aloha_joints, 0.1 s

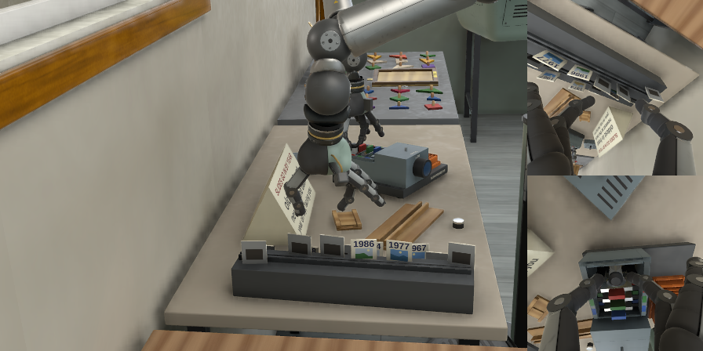R joints 90 29 -125 119 -58 -16 -49, 377 -143 98, -1 -1 -100, -72 -70 1, 33, tips 0 -26 145, 23 98 133, 0 25 146, -23 98 133. L joints 97 59 -121 66 -64 29 -75, 559 491 193, 3 -27 -96, 99 10 0, 59, tips 0 39 145, 23 -102 129, 0 -37 146, -23 -102 129. Torso joints 842. Base. Camera 733 1723 702, -6 -94 -34, -100 8 -6
[1.697, 1.031, -2.107, 1.144, -1.122, 0.500, -1.302, 0.47, 0.000, 0.039, 0.145, 0.023, -0.102, 0.129, 0.000, -0.037, 0.146, -0.023, -0.102, 0.129, 1.568, 0.511, -2.189, 2.071, -1.017, -0.283, -0.863, 0.26, 0.000, -0.026, 0.145, 0.023, 0.098, 0.133, 0.000, 0.025, 0.146, -0.023, 0.098, 0.133, 0.842, 0.000, 0.000, 0.000]

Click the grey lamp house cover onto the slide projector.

[1.697, 1.031, -2.106, 1.144, -1.122, 0.500, -1.301, 0.47, 0.000, 0.040, 0.145, 0.023, -0.102, 0.129, 0.000, -0.038, 0.146, -0.023, -0.103, 0.129, 1.601, 0.524, -2.172, 2.106, -1.045, -0.261, -0.839, 0.26, 0.000, -0.027, 0.144, 0.023, 0.102, 0.130, 0.000, 0.025, 0.146, -0.023, 0.102, 0.130, 0.842, 0.000, 0.000, 0.000]
